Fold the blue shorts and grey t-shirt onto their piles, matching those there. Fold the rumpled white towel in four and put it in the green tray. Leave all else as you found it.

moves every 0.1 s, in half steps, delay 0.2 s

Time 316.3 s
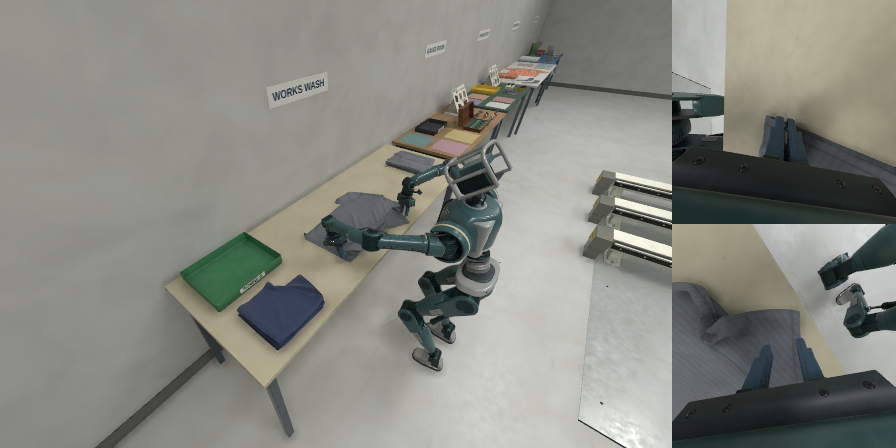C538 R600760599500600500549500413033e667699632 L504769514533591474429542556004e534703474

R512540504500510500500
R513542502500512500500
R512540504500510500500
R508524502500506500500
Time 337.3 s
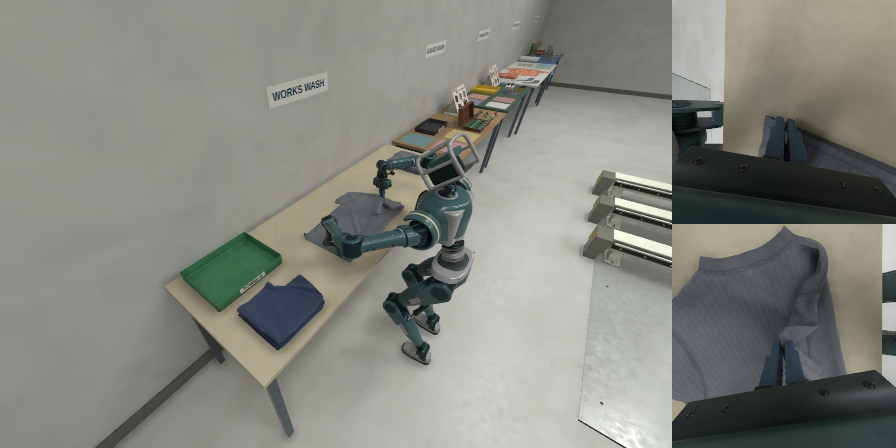C538 R569750632507600495572491431006e639697651 L504769515533591474429542557004e512700462

hold
hold
hold
hold
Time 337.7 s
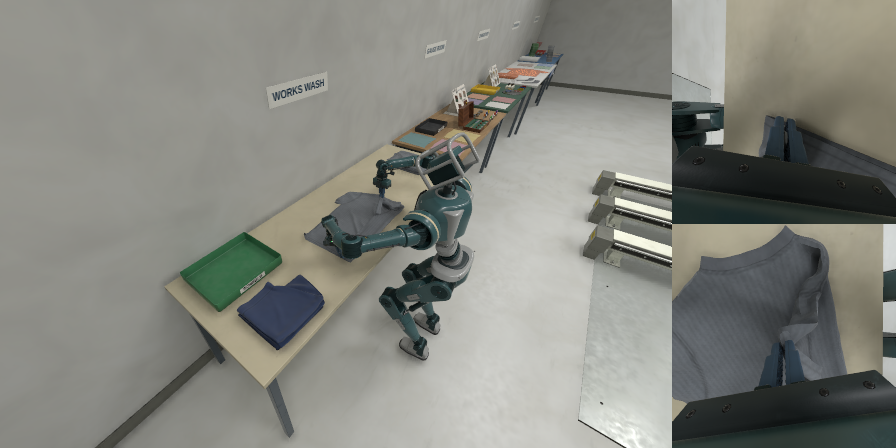C538 R569750632507600495572492431006e639697651 L504769515533591474429542557004e512700462

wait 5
R493508505494492495500
R483516512489486490500
R479520514486482488500
R481520515486482488500
R482522513486482488500
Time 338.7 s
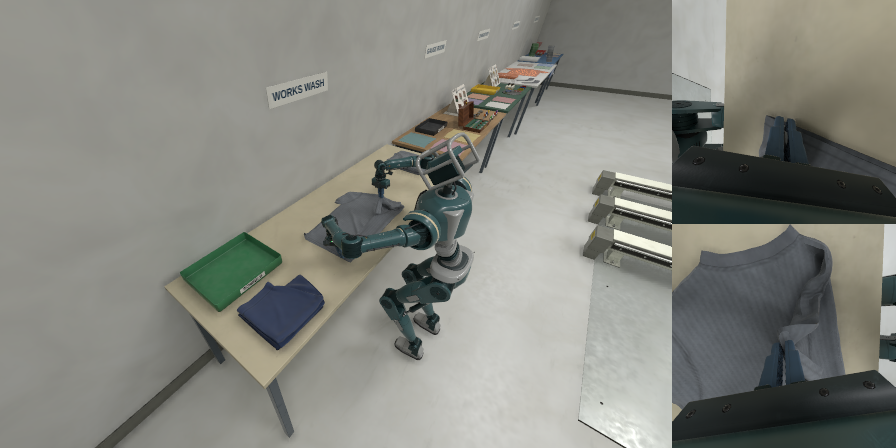C538 R568752633511599491575486435006e636698650 L504769515533591474429542557004e512700462

R482524513488484489500
R482524513487484491500
R484526514485482490500
R484528514485482490500
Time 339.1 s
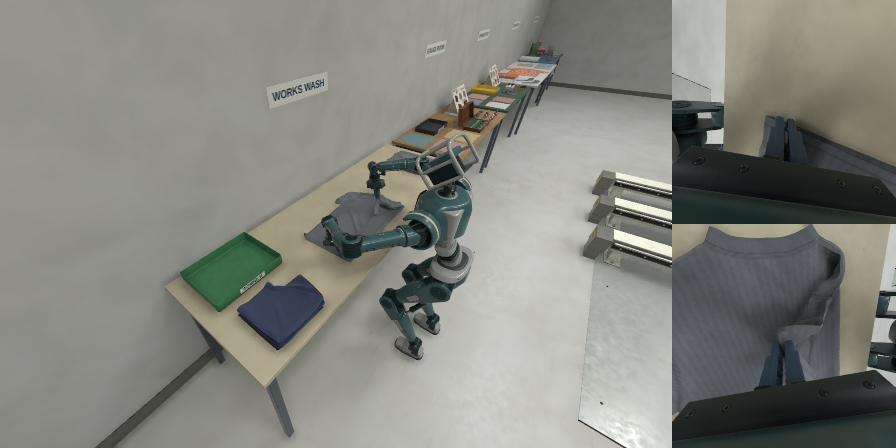C538 R564756636521596483581473448006e627701647 L504769515533591474429542557004e512700462

R485530512487484491500
R485530512487486491500
R485532512487486491500
R485534512486486493500
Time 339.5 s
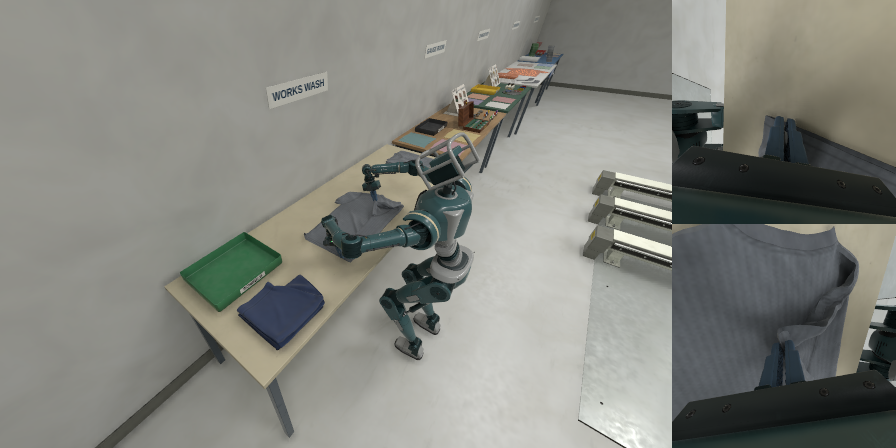C538 R560762639530592475584462462006e618705643 L504769515533591474429542557004e512700462

R486534511488486494500
R492522507493492496500
hold
hold
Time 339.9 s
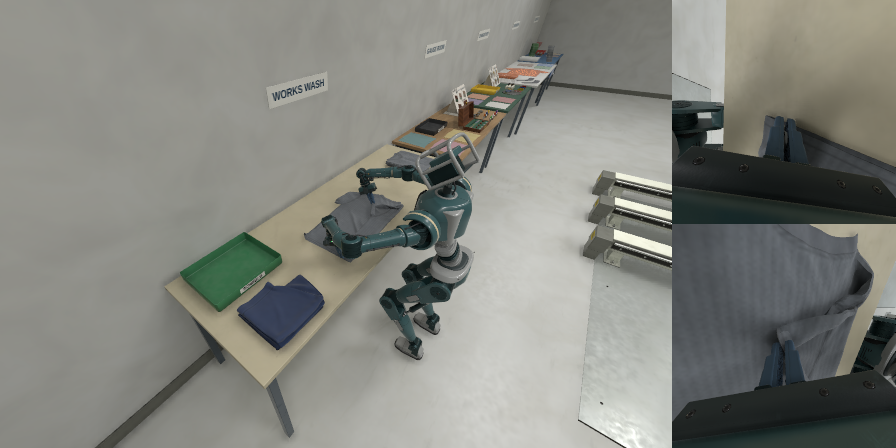C538 R557769641538587469585454475006e606711634 L504769515533591474429542557004e512700462

hold
hold
hold
hold
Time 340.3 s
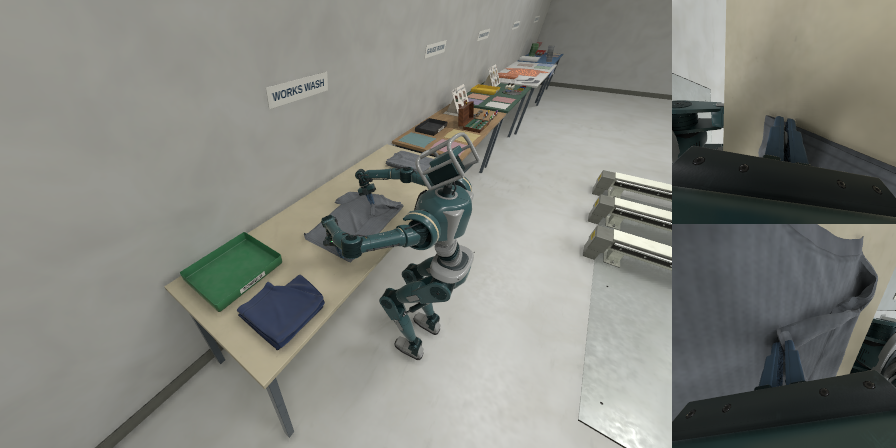C538 R557770642539587469585453476006e605711633 L504769515533591474429542557004e512700462

L496504504496500496500
L492508512492500489500
L490510515489500486500
L491508513490500488500
L495504506495500493500
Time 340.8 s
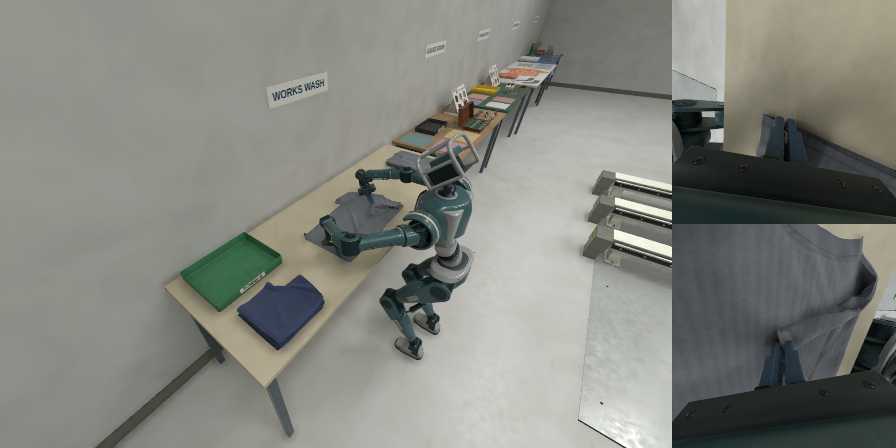C538 R557770642539587469585453476006e605711633 L503770516537588470431548555004e511701465

L498502504
L500500500
L500500500
hold
hold
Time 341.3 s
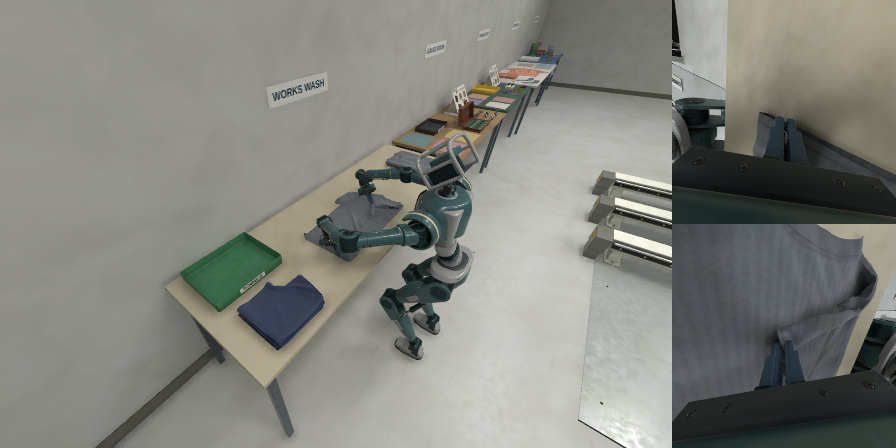C538 R557770642539587469585453476006e605711633 L502771517541585467434553553004e510702471

R500500500500500500524 L500500500500500500526
hold
hold
hold
hold
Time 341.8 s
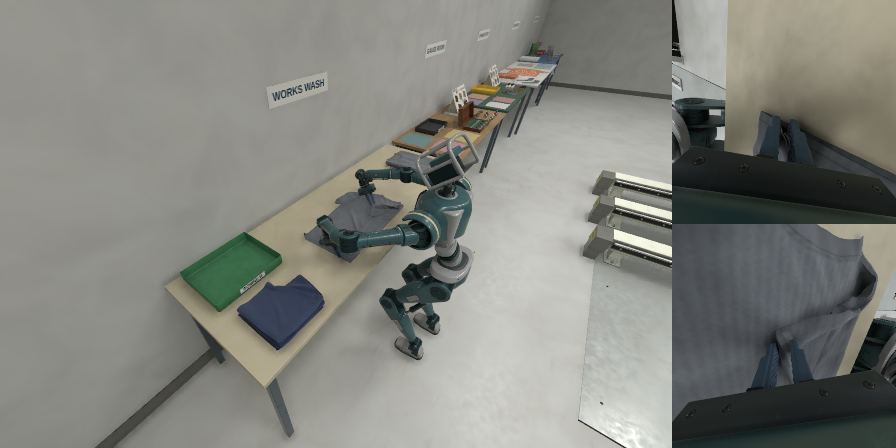C538 R557770642539587469585453476022e605711633 L502771517541585467434553553017e510702471

hold
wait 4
R483498512504500506500 L480498512502500505500
R469496522510498512500 L462496526506500510500
R465494525514498516500 L458492530512500513500
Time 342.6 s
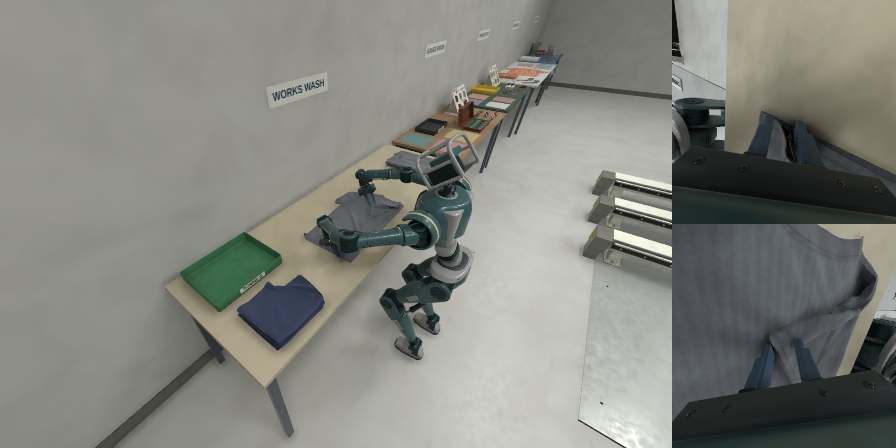C538 R557770642539587469585453476030e605711633 L502771517541585467434553553030e510702471

R470490523513498518500 L464488527513502513500
R477480520514496521500 L470476523514508516500
R480470517516494522500 L474468520518512518500
R483462516515492523500 L476460517520514517500
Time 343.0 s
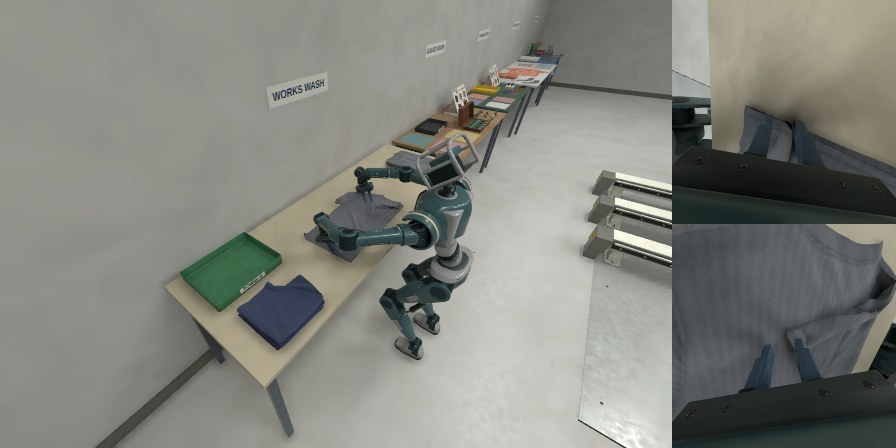C538 R550768647528593478590466474030e605708633 L493769523533591474430542558030e509700473

R486456515513492522500 L478454516520516517500
R490456511514490521500 L481454515517518515500
R495456511513488518500 L483456516516520513500
R498460508510484512500 L486460515511524510500
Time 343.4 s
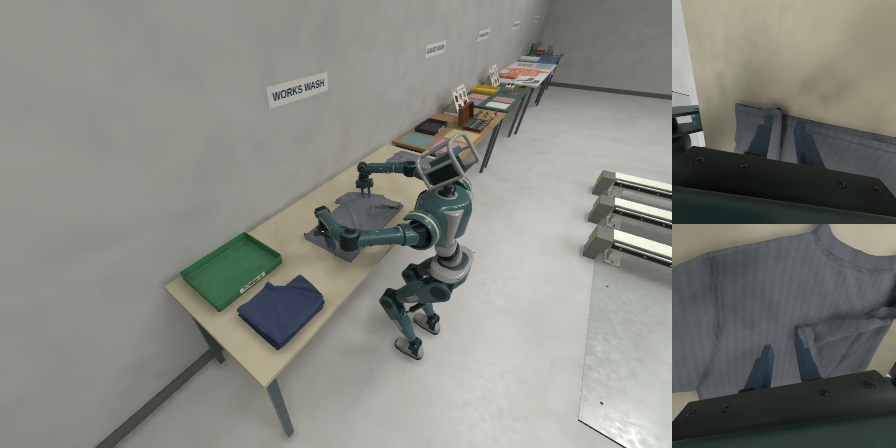C538 R547761650515598489595483476030e611703639 L489761527520597483432526568030e510697469

R499462506505480507500 L487462516505528507500
R500464504504476504500 L486462518504530506500e500476513
R502466505505476503503 L488464519504530506503e500476513
R502466505505478503500 L490464520504530506500e500486509
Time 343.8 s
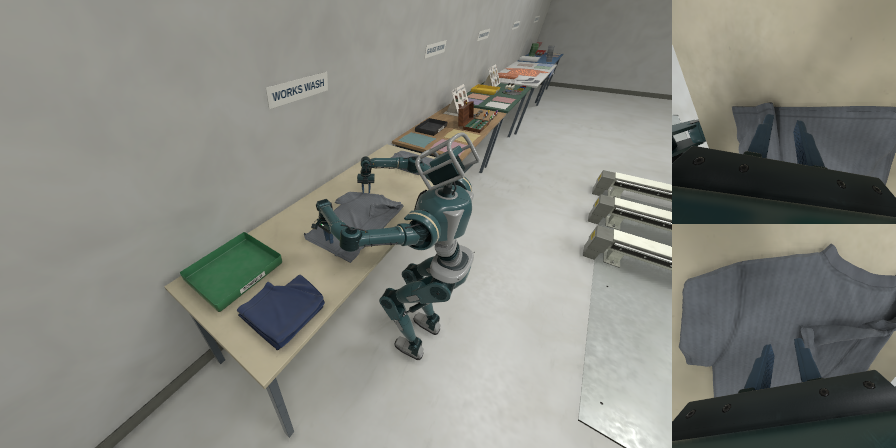C538 R546751652505600498599494488030e617697642 L485751531509599489446514583030e511693469

R502466505505478503500 L492464521504530506500e499490511
R502466505505476503500 L492466521504530506500e500484513
R502466505507476504500 L493466523504530506500e501484512
R502466505507478504500 L494466524504530504500
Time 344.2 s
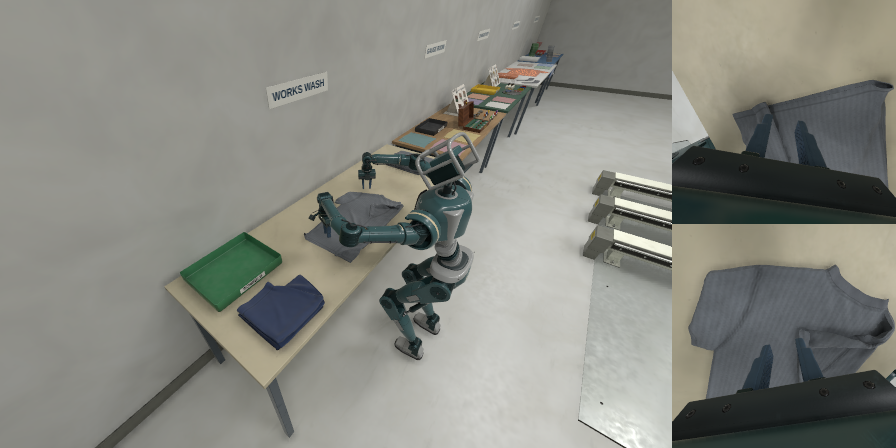C538 R546745653503600502600496503033e619694643 L484745534503599490462510592033e511691470

R502466505505478503500 L494468526504530504500
R501468503505478503500 L495468527504528506500
R501468503505478503500 L499468529504528506500
R503468504505476503500 L501468530505530507500
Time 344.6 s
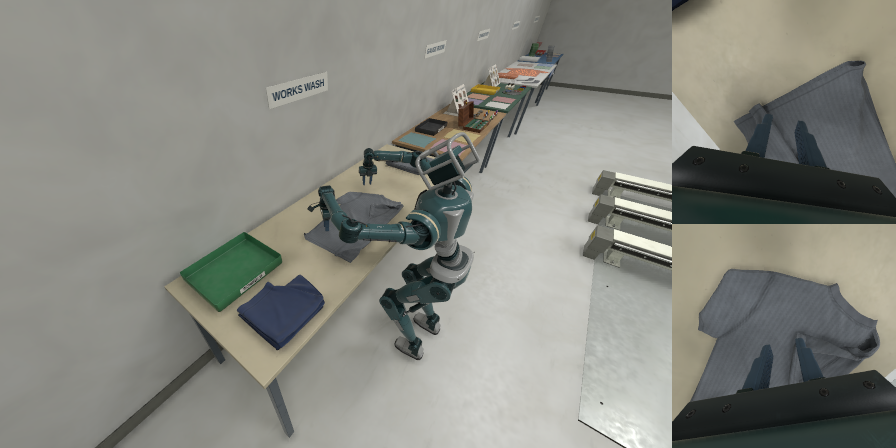C538 R547738654500600508598498520033e621691644 L482737539497600493483506598033e511688473

R504470504505476503500 L501470530505530507500
R503470504507478504500 L503472530504530506500
R504472502506478505503 L502472532504530506503
R504472502504476504500 L502472532504530506500
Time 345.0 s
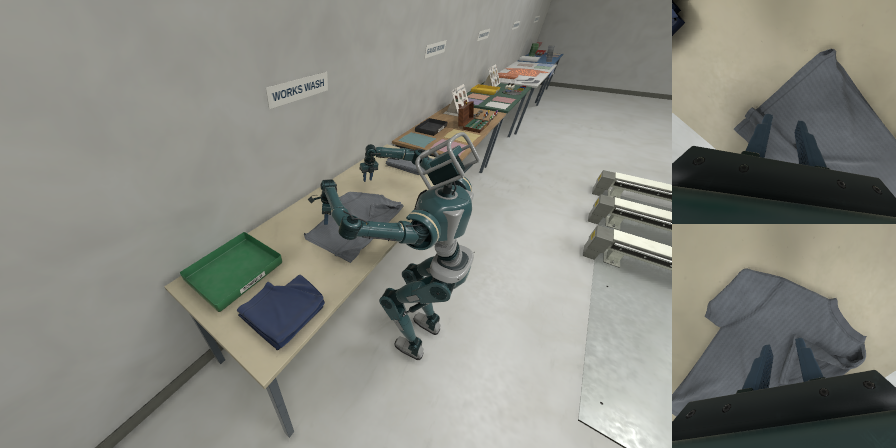C538 R547731654496599512593499536033e623688644 L482731545491600498505503600033e511685476

R505472503505476503500 L505472534504530506500
R504474500505478503500 L508474533504530506500
R504476500505480503500 L509478531504528506503
R504484502504486502500 L505486521503518504503
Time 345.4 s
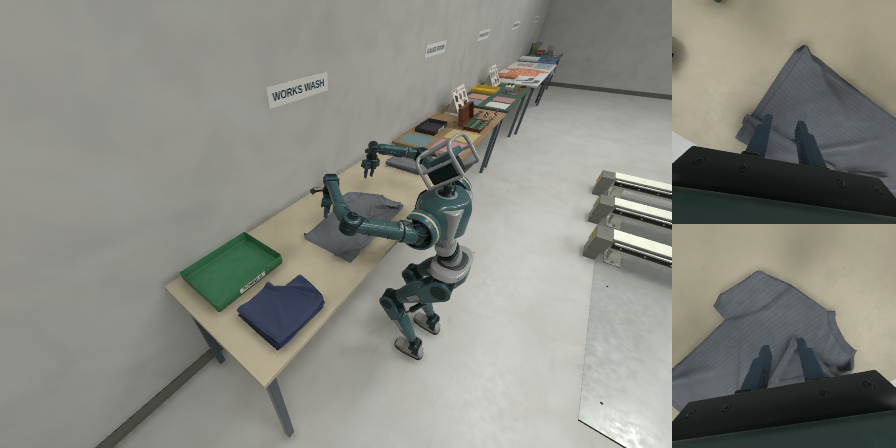C538 R548724655490598515584500553036e627685645 L483724553486599503529501596033e511683481

hold
hold
hold
hold
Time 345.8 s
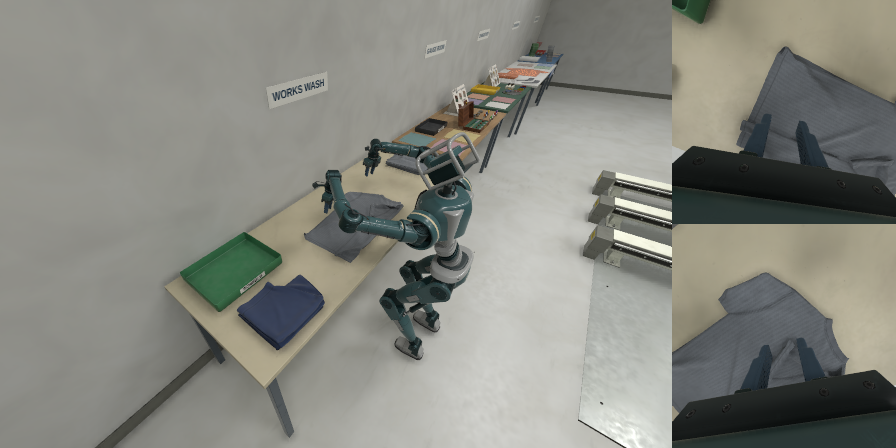C538 R549721655488598516580500560036e629684646 L484721557484598506540501592036e511682482

hold
B501502501
B505508503
B511517505
B516525507
B518529508
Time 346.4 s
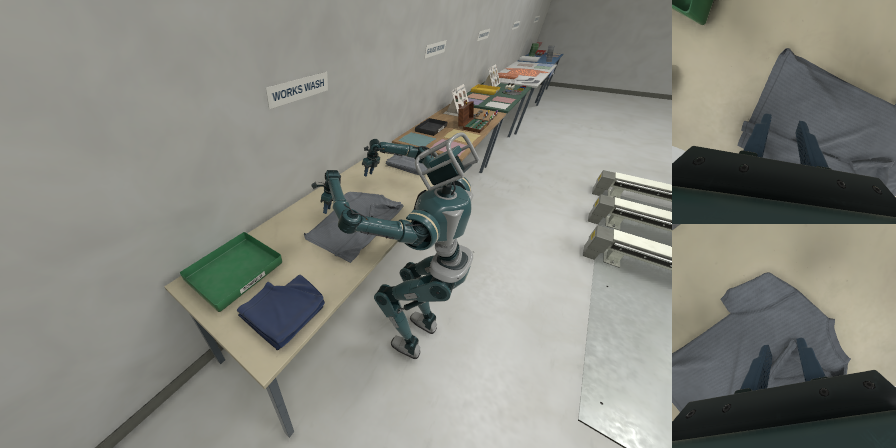C538 R546721654488598516580500561036e627684645 L482721555483598506539501592036e510682481

B518529509
B516525508
B512518506
R502500501 B506509503
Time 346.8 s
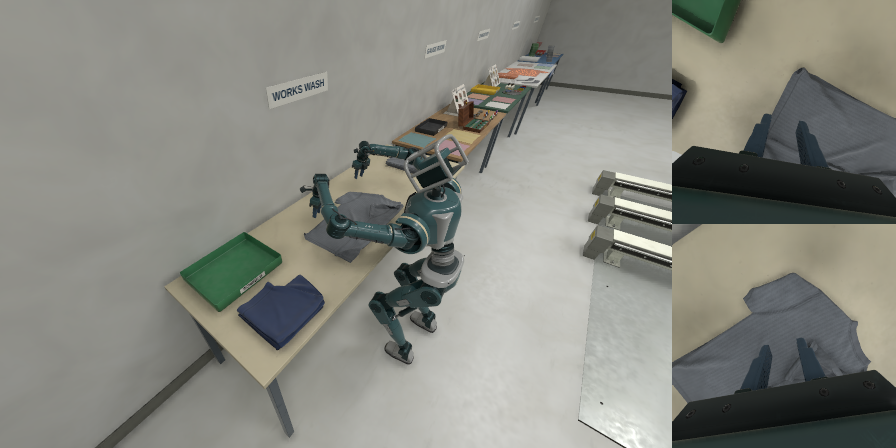C538 R529722647487598516578500562036e611684641 L467722546484598506537500593036e498682474

hold
hold
hold
hold
